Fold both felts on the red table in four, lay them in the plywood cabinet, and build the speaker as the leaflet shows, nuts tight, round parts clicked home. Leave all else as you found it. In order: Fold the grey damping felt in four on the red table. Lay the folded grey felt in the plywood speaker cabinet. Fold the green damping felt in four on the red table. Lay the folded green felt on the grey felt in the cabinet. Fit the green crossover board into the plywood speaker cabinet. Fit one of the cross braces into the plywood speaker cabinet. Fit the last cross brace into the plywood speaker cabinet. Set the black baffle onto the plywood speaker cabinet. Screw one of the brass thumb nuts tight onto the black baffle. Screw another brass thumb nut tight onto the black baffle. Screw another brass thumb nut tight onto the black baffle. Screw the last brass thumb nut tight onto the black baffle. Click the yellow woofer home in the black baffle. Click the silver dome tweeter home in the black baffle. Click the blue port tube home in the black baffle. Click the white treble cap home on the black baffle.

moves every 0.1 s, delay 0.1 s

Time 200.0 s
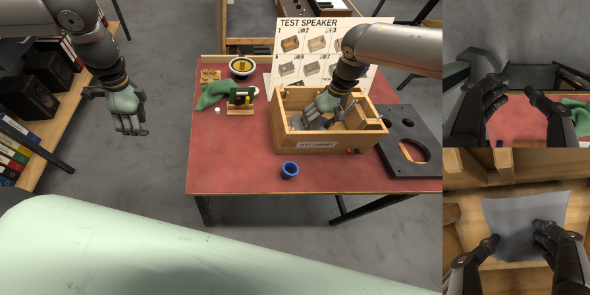C558 R590643360499600491400499500056t500463645i523536647m500537646r477537647e600540298 L441613339500600500506500600026t500523645i523479647m500479647r477479647e380526303

R503501498
R502500498m500499500r500498499
hold
hold
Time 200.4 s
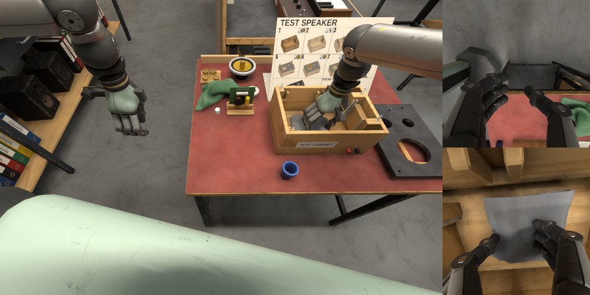C558 R591643360499600492400499500057t500462645i523536647m500537646r477537646e600540297 L441613339500600500506500600026t500523645i523479647m500479647r477479647e380526303

R501497499
R501494499
R500490498
R500486498
R500483499
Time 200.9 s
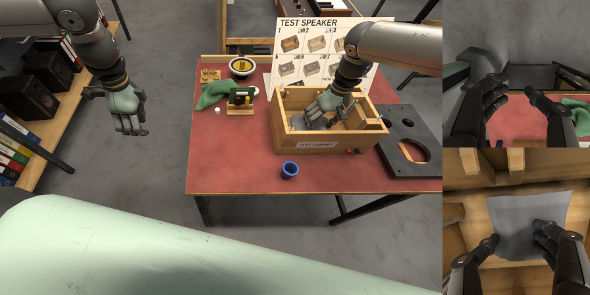C558 R591641360500600491400500500056t500462645i523536647m500537647r477536646e600538297 L441613339500600500506500600026t500523645i523479647m500479647r477479647e380526303

R500483499r500500501
R500482499
R500481498
R499480498501500500500
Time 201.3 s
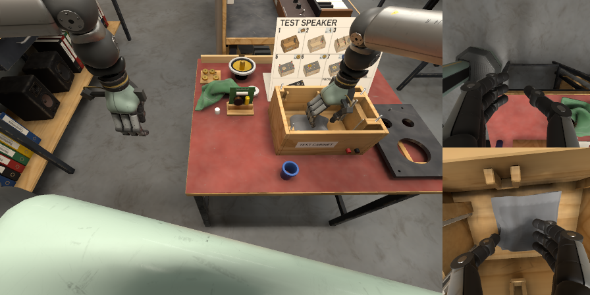C558 R591633360500600492400500500056t500462645i523536647m500536647r477536647e600534296 L441613339500600500506500600026t500523645i523479647m500479647r477479647e380526303

R498479499502500500500
R497478499502500500500
R496477500502500500500e497485497
R495476501502500500500
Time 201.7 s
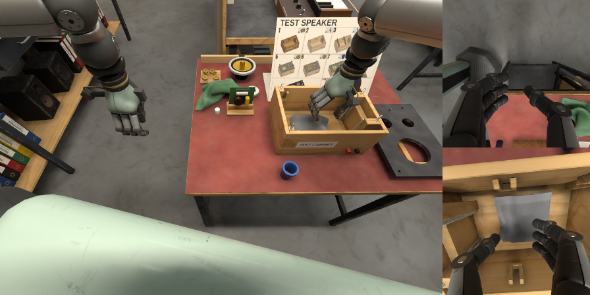C558 R590625360500600494400500500056t500462645i523536647m500536647r477536647e602529294 L441613339500600500506500600026t500523645i523479647m500479647r477479647e380526303

R494475501502500500500
R493473501502500500500
R492472501502500500500
R492472501502500500500
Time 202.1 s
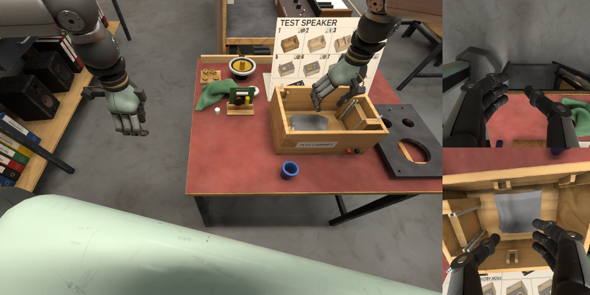C558 R587614361500600497400500500056t500462645i523536647m500536647r477536647e601522292 L441613339500600500506500600026t500523645i523479647m500479647r477479647e380526303

R492472502
R493476501501500500500
R494482500501500500500
R497491499
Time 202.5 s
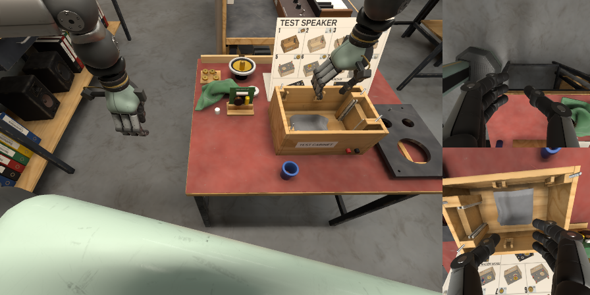C558 R583602363500600499400500500056t500462645i523536647m500536647r477536647e599517291 L441613339500600500506500600026t500523645i523479647m500479647r477479647e380526303

hold
hold
hold
hold
L502500504500500499500t500503500i500497500m500497500r500497500
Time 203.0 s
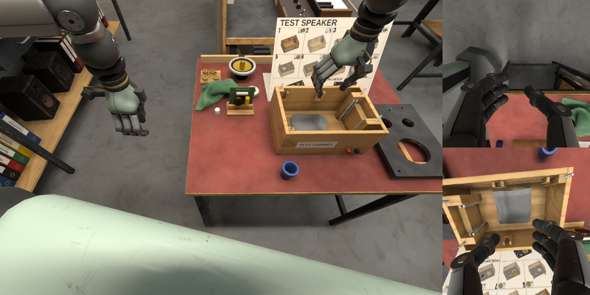C558 R583600363500600500400500500056t500462645i523536647m500536647r477536647e598516290 L441613339500600500506500600026t500523645i523479647m500479647r477479647e380526303

L504501511500500498500t500505500i500495500m500496500r500495500
L507503519500500497500i500496500m500496500
L510504524500500497500
L511505525500500497500
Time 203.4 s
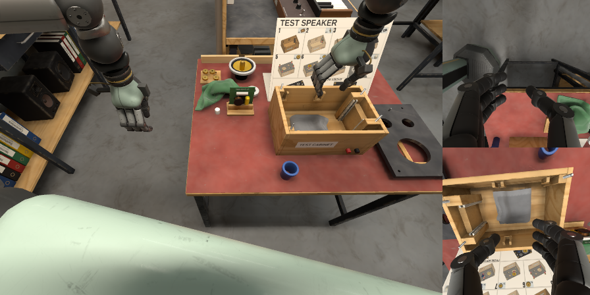C558 R583600363500600500400500500056t500462645i523536647m500536647r477536647e598516291 L443614346503600499506500600034t500527645i523475647m500475647r477475647e382526305

L511506524500500496500
L510507524500500496500e513499512
L510507523501500496500
L512507522501500496500
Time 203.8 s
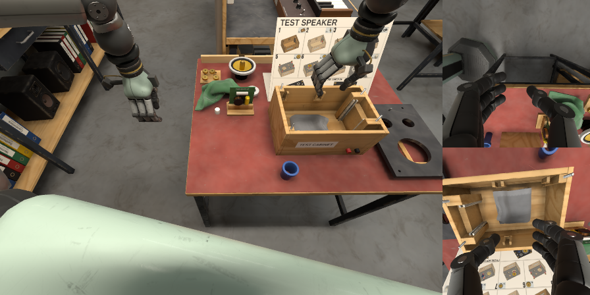C558 R583600363500600500400500500056t500462645i523536647m500536647r477536647e598515290 L448617357509600499507501600035t500527645i523474647m500474647r477474647e387526310

L512508522500500496500
L512509522500500496500
L513509521500500496500
L513509520501500496500
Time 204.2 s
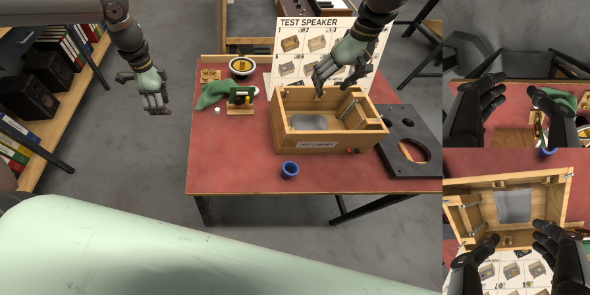C558 R583600363500600500400500500056t500462645i523536647m500536647r477536647e598515290 L453621367515599498507501600035t500527645i523474647m500474647r477474647e393527316

L513510519501500495500e512514513
L513511518500500495500e512516513
L513513518500499494500e513514512
L514514518500499494500
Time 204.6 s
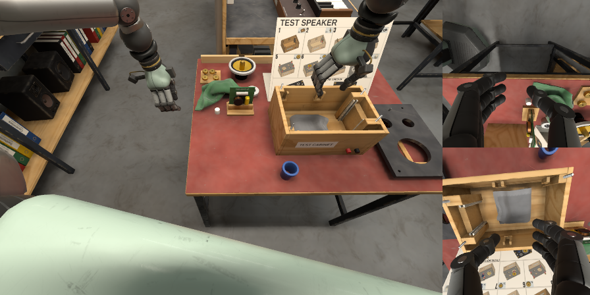C558 R583600363500600500400500500056t500462645i523536647m500536647r477536647e598515290 L459626376522598498507501600035t500527645i523474647m500474647r477474647e398532321

L515514517500500494500
L516515516500500494500
L515515515500500495500
L512513512501500496500
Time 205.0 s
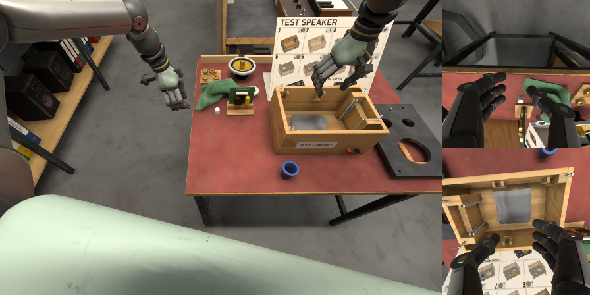C558 R582600363500600500400500500056t500462645i523536647m500536647r477536647e598515290 L465633384530595497506501600035t500527645i523474647m500474647r477474647e404538325

L509509508501500497500
L505504503
hold
hold
